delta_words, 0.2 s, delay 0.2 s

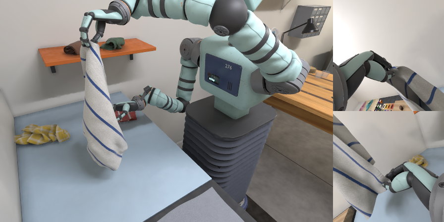R -177 432 613, -18 21 -96, -98 -1 18, 0, tips 14 36 103, 18 46 105, 4 45 104. L -199 138 534, -29 82 -49, 41 57 71, 0, tips 13 -35 103, 18 -47 105, 4 -47 104. Base. Camera 1414, 2 53 85, 100 -3 0

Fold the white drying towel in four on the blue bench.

R left 5 up 7 away 4 tipaway 15 ccw 2 tipleft 2t500506498i499494498m500500500 L right 19 down 15 near 18 cw 1t501493497i500506498m500502499 B500500500
